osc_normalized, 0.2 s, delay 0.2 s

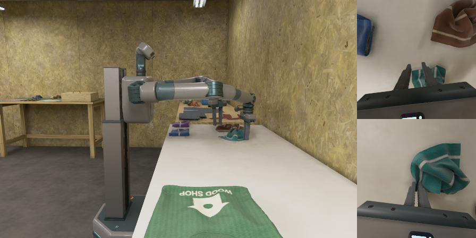R 747 -42 816, -1 5 -100, -23 97 5, 9. L 575 87 887, 4 3 -100, 86 51 5, 37. Base. Camera 344 -1704 1206, -2 99 -16, 100 3 0

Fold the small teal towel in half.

[0.001, 0.005, -0.003, 0.000, 0.000, 0.000, 0.93, 0.000, 0.000, 0.000, 0.000, 0.000, 0.000, 0.43, 0.000, 0.000, 0.000]
